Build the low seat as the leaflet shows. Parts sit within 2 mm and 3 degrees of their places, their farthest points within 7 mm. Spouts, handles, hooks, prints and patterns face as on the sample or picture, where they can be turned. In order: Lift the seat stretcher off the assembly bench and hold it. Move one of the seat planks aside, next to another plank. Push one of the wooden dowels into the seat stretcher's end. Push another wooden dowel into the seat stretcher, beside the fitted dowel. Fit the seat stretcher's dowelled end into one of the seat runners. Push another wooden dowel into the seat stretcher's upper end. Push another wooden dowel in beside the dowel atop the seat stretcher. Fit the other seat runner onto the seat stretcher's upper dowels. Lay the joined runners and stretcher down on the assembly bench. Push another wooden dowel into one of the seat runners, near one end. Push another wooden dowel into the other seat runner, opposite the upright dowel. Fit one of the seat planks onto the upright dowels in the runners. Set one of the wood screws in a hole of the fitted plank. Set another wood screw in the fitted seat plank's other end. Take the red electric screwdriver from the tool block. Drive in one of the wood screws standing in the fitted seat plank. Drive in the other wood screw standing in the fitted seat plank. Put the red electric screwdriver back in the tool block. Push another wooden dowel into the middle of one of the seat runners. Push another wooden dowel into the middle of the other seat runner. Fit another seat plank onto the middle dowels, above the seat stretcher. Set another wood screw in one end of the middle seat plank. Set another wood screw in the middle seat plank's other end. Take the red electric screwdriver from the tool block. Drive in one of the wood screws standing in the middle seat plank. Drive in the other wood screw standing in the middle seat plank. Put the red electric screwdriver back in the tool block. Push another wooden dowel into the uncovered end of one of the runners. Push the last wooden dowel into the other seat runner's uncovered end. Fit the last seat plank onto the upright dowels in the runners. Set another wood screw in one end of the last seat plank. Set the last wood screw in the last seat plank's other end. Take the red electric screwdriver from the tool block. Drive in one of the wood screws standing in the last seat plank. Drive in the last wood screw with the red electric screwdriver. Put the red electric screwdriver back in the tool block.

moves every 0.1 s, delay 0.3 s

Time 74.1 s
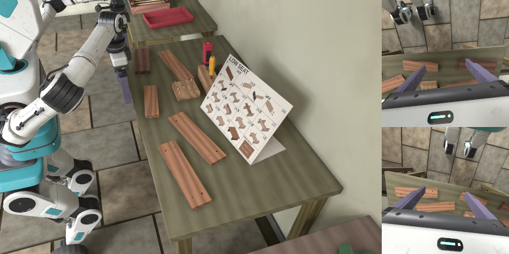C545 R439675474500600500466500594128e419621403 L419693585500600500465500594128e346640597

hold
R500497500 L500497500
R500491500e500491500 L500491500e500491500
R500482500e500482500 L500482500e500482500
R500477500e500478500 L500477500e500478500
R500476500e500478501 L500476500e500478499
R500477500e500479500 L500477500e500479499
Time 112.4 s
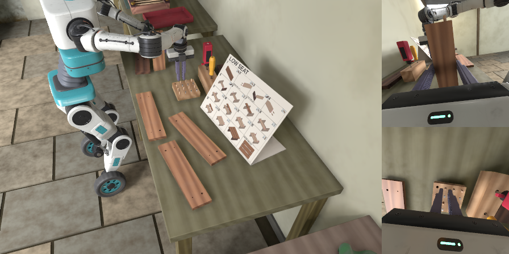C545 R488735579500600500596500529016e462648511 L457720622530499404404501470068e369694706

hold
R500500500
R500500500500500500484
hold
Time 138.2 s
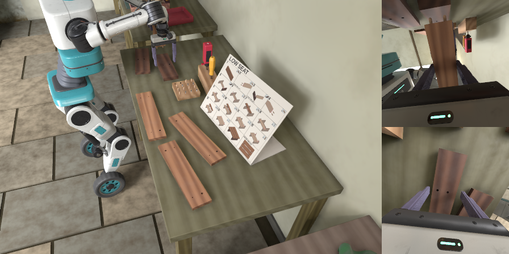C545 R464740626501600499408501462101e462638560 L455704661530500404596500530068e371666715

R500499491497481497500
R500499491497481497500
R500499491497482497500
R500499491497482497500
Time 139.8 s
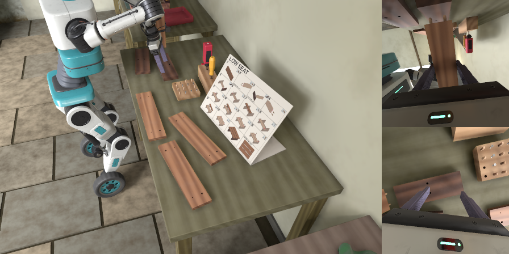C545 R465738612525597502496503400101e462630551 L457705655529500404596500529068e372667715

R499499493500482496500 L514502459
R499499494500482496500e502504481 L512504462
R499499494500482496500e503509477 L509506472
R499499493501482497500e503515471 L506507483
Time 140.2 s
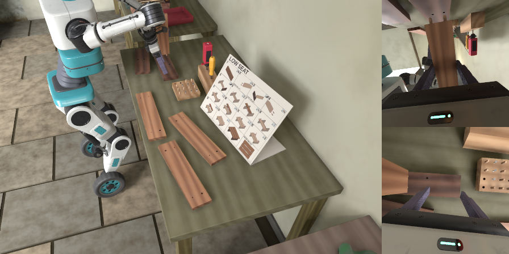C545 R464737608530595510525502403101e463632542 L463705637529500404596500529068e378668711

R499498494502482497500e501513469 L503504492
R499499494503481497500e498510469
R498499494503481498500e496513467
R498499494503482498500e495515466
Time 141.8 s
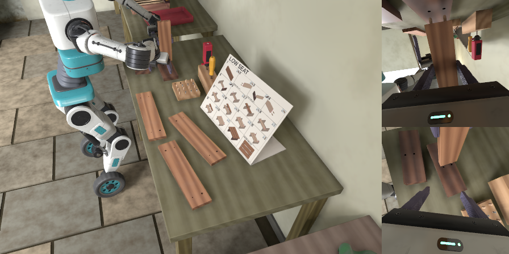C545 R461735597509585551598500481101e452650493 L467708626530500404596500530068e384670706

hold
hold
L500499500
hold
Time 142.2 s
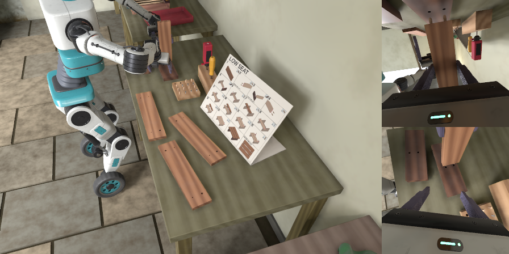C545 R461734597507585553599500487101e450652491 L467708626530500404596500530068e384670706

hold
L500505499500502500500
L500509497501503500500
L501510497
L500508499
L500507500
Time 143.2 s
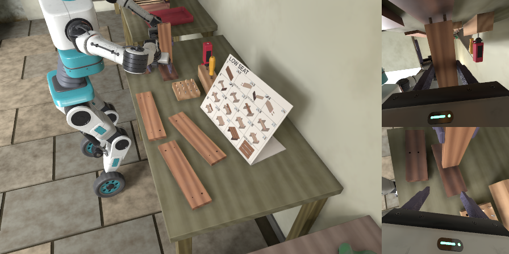C545 R460734597507585553599500487101e450652491 L467711625527500404596499527068e386672704

hold
L501503499
L501498499
L500492500
L500487500
L500490500
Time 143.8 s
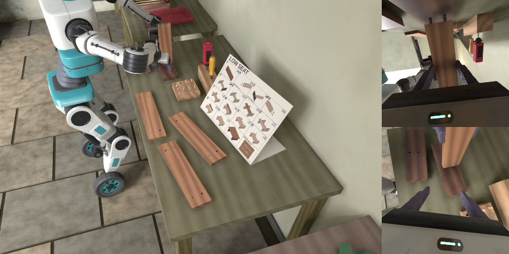C545 R460735597507585553599500487101e450652491 L467711625527500404596499527068e386672704

hold
hold
hold
hold
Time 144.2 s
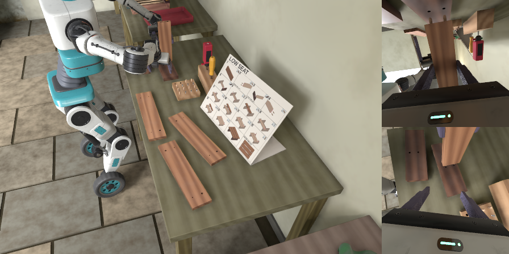C545 R461734597507585553599500487101e450652491 L467708625527501404596500527068e385670705

L500505500500501499500
L500510500
L500510499
L500507499
L500506500
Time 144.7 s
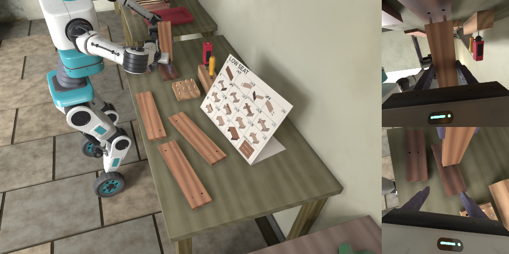C545 R461734597507585553599500487101e450652491 L467709625526501403597499526068e386670705

L500508500
hold
L500509499
hold
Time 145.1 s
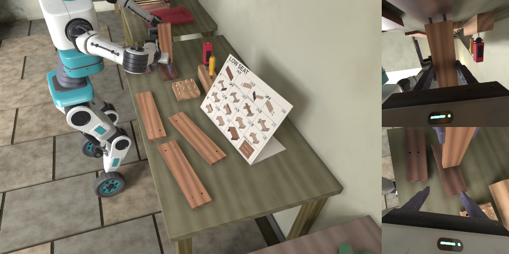C545 R460734597507585553599500487101e450652491 L467711625526500403597498526068e386673704

hold
L500503499
L500497499
L500492500
L500487500
L500491500
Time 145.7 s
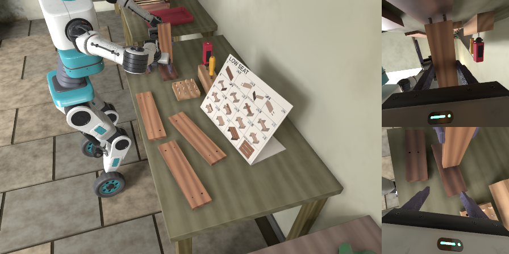C545 R461735597507585553599500487101e450652491 L467711625526501404596498526068e386673704

L500497500499500500500
hold
hold
hold
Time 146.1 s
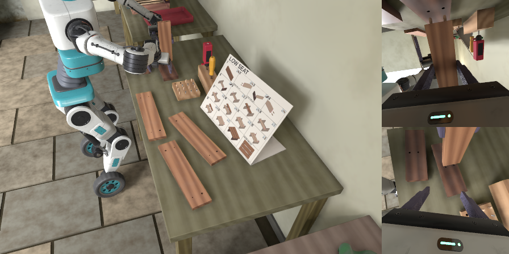C545 R461734597507585553599500487101e450652491 L467708625526501404596499526068e386670705

L500503500500498500500
L501507499500496500500
L501509499
L501509500499499500500
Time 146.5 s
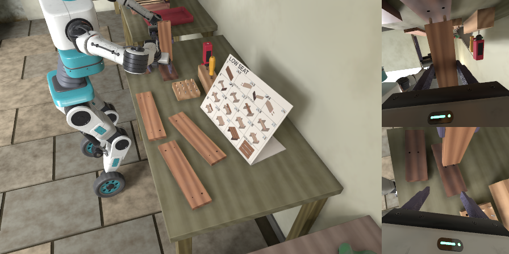C545 R461734597507585553599500487101e450652491 L467708625527500404596499527068e386671705

L500508500
L500508500
L500509499
hold
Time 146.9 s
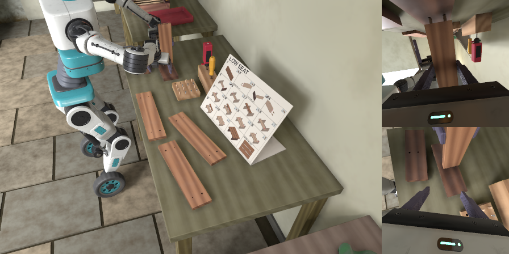C545 R461734597507585553599500487101e450652491 L468711625530500405595499530068e385673705

hold
L499503499
L499498500e500493502
L499492500
L500487500
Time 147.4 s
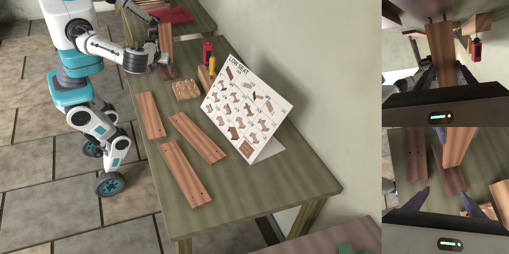C545 R460734597507585553599500487101e450652491 L467711625530499405595499530068e385674705

L500491500
L500497500500500500500
L500499501
hold
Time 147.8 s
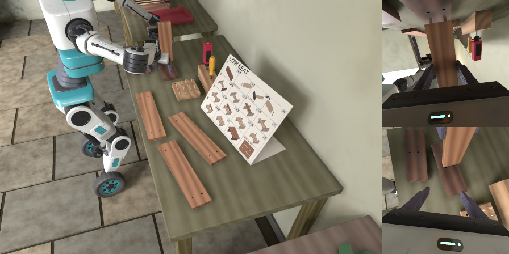C545 R461734597507585553599500487101e450652491 L467709625530500405595499530068e384671706

hold
hold
L500505501
L500510502
L499510501
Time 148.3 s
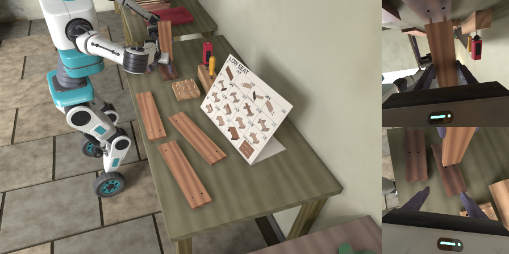C545 R461734597507585553599500487101e450652491 L467708625530500405595499530068e384670706

L499507500500500500500
L500506500
L500506500
L500505500
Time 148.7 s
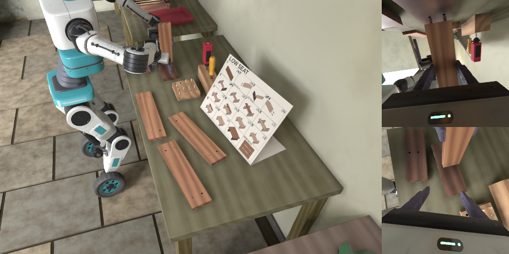C545 R461734597507585553599500487101e450652491 L467711626530500405595500530068e384672705

hold
hold
L500508500
L500513500
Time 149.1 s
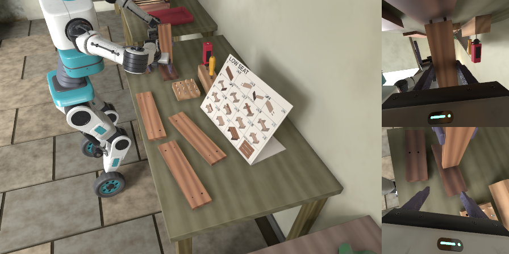C545 R461734597507585553599500487101e450652491 L467712626530500405595499530068e385673705

L500516500
L500519500
L500521500
L500523500
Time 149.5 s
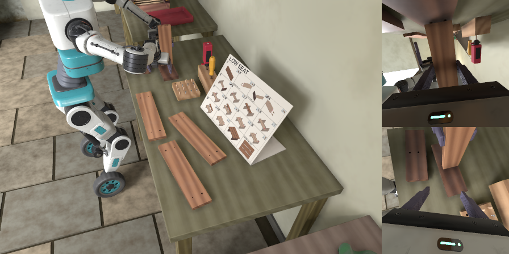C545 R460734597507585553599500487101e450652491 L467714626530500405595499530068e385674704

L500524500
hold
hold
R510501496496500501460 L500519500
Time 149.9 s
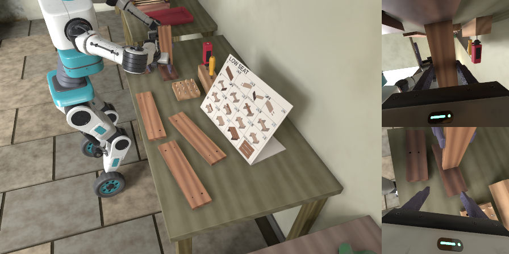C545 R460734597507585553599500487101e450652491 L467715626530497405596500530068e386677703

R520499491491500501460 L500514500
R531497487486499501460 L500508500
R537496483482499502500 L500504500
R539496481481499502500 L500503500
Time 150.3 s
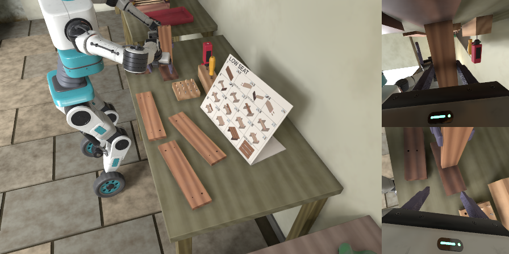C545 R463734595506587549599500487101e451652491 L467715626529496404596500529068e386677703

R539496480481499502460
R540498480481499502460e515485535
R539501481482499501460
R530503485486500501468
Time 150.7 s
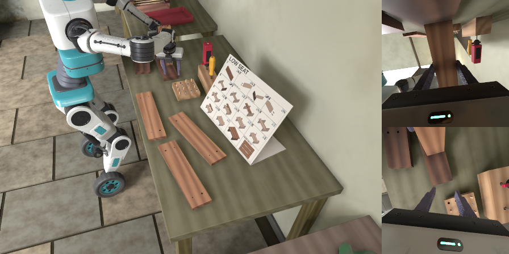C545 R479733588503597525599500489061e456646500 L467715625530497405595500530068e385677704

R518503490491500500500
R509502495
R503501498498500499500
hold
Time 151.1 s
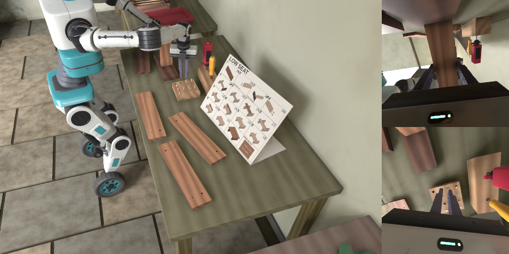C545 R493733581499600503599501490016e462642514 L467715625530497405595500530068e385676704

R500500500500500500500
hold
hold
hold
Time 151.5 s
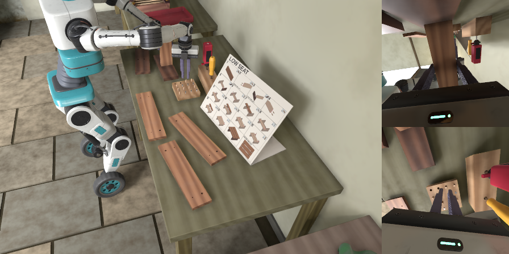C545 R494733580500600500600500490016e463642516 L467715625530497405595500530068e385676704

R501504502
R501508504
R501511505
R501513504
R501513502
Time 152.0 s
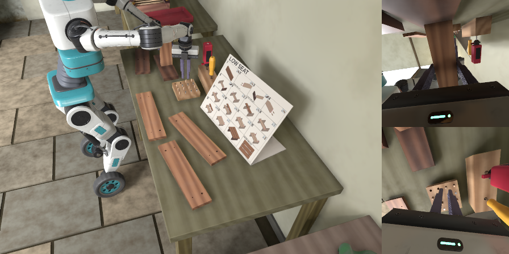C545 R494734580500600500600500490016e463642516 L467715625530498405595500530068e385676704

R501511501
R500507500
R500503500
hold
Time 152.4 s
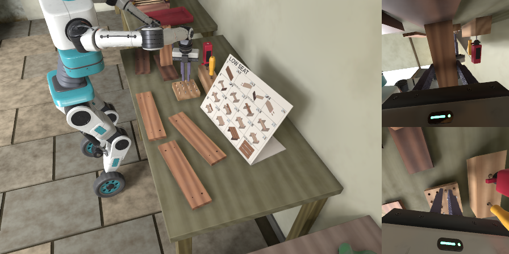C545 R495739582500600500600500490016e464645519 L467715625530498405595500530068e385676704

R500500500500500500484
R500500500
hold
hold
hold
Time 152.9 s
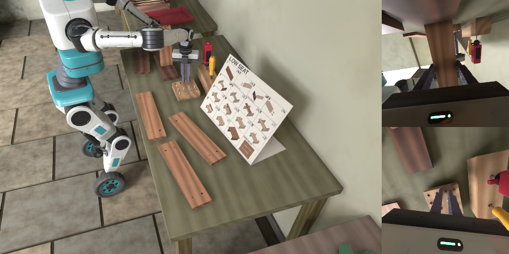C545 R495741582500600500600500490016e464646519 L467715625530498405595500530068e385676704

hold
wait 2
R500492500
R500483501
R497473505
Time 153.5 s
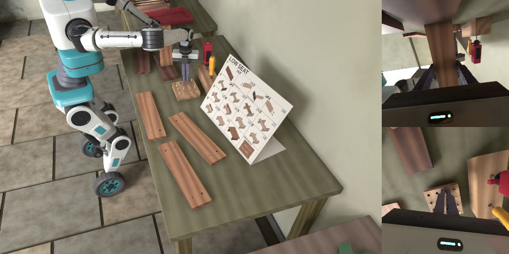C545 R495741582500600500600500490006e464646519 L467715625530498405595500530068e385676704

R493465512
R489460520
R486460526e499479517
R484460529e498477520
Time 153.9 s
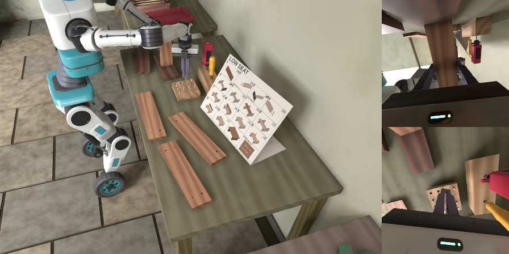C545 R494734583500600500600500490006e463643518 L467715625530498405595500530068e385676704

R484460529
R485460529
R485460529
R484459529
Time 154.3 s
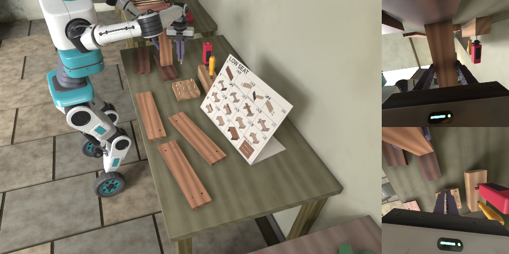C545 R488714595500600500600500490006e463634524 L467715625530498405595500530068e385676704

R484459528
R485460528
R485461529
R484462530e488481529
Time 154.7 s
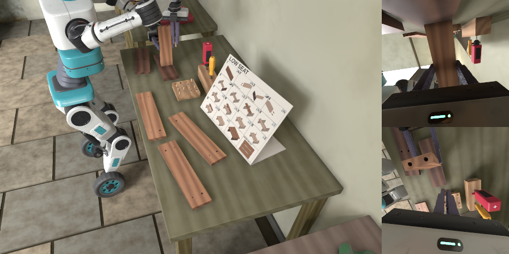C545 R481695608500600500600500490006e461626534 L467715625530498405595500530068e385676704

R484465529
R487479524
R491493517
R496499509
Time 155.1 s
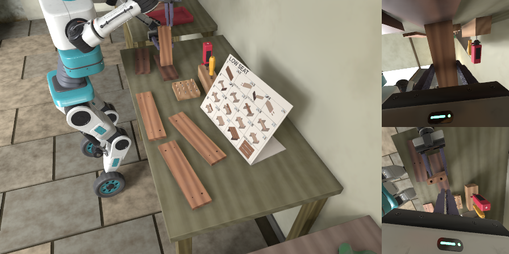C545 R474680619500600500600500490006e457618546 L467715625530498405595500530068e385676704

hold
hold
R501501500
hold
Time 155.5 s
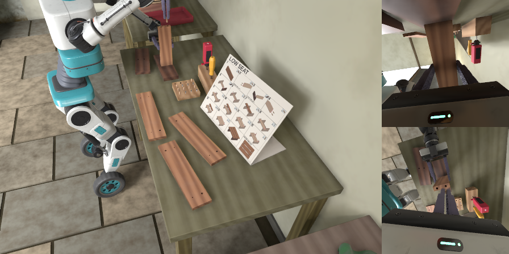C545 R470674627500600500599500490006e454615554 L467715625530498405595500530068e385676704

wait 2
R501508503
R501515506
R501515505
R500509502
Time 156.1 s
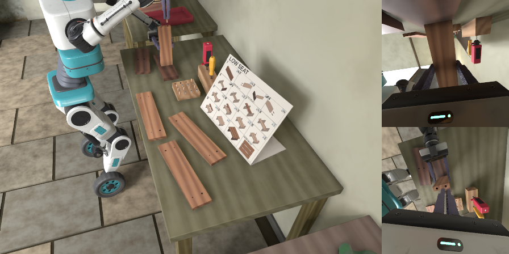C545 R470674627500600500600500490006e454616554 L467715625530498405595500530068e385676704

R500506501
R501506500
R500504500
hold
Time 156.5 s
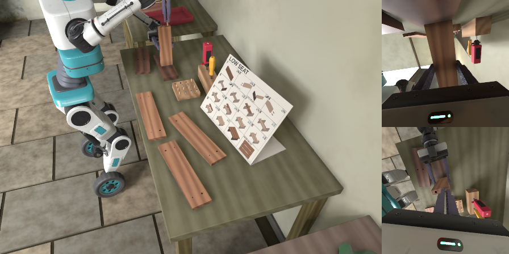C545 R470680628500600500600500490006e455618555 L467715625530498405595500530068e385676704

hold
R500507500
R500513500
R500517500
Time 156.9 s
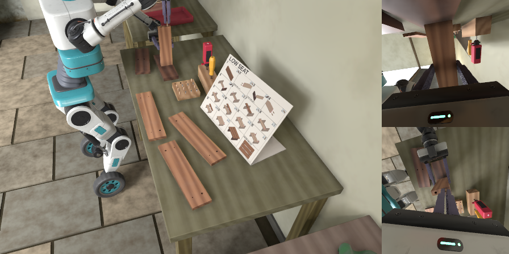C545 R470681629500600500600500490006e455618555 L467715625530498405595500530068e385676704

R500518500 L500502500503500501500
R500516500
hold
hold
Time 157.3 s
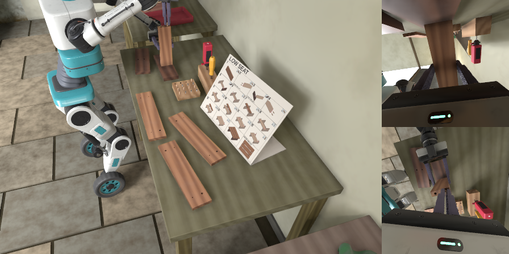C545 R470683629500600500599500490006e456619555 L467715626530498405595499530068e385676704

R500507500
R500502500499500501510
R500501500
hold
hold
